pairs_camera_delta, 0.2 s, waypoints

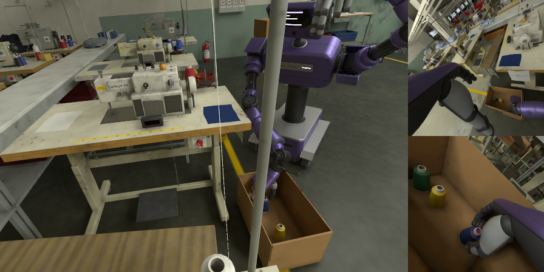R 413 436 1480, 14 82 56, -89 35 -29, 65, tips 26 36 218, 41 126 219, 11 129 219, -17 70 116, -37 69 104. L 541 -494 998, 6 85 53, 59 -46 66, 168, tips 26 19 216, 41 -182 218, 11 -183 219, -17 -70 115, -37 -68 105. Camera 1270, -6 -85 -53

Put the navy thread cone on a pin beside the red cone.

R: position x=+0 y=+0 z=+0 grip=-7 thumb thumb_x=+0 thumb_y=+4 thumb_z=+0 index index_x=+0 index_y=-4 index_z=+0 middle middle_x=+0 middle_y=-4 middle_z=+0 ring ring_x=+0 ring_y=+1 ring_z=-1 little little_x=+0 little_y=+0 little_z=+0 | L: position x=+0 y=+0 z=+0 thumb thumb_x=+0 thumb_y=+0 thumb_z=+0 index index_x=+0 index_y=+0 index_z=+0 middle middle_x=-1 middle_y=+0 middle_z=+0 ring ring_x=+0 ring_y=+0 ring_z=+0 little little_x=+0 little_y=+0 little_z=+0
